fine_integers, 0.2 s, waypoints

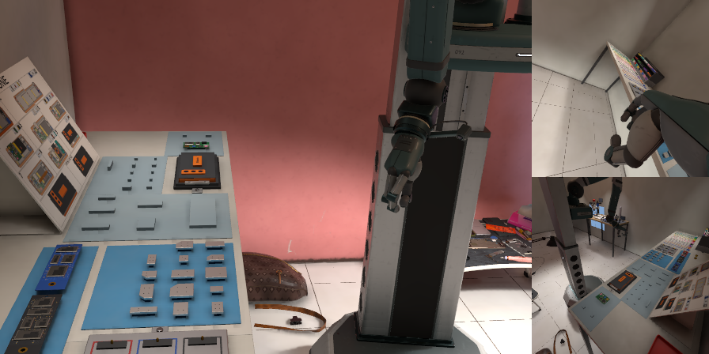R 427 -163 96, 14 -5 -99, 88 -45 15, 17, tips 17 24 106, 17 70 107, 6 43 74. Base. Camera 1352 -343 527, -92 -6 -38, -7 100 3
42694,-16319,9643,25788,15754,1347,1720,1720,2431,10637,1720,6956,10718,636,4347,7425,0,0,0

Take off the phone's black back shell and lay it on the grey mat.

41393,-22013,10221,26979,14148,943,1762,1692,2362,10588,1710,6897,10743,662,4352,7448,3,0,-1
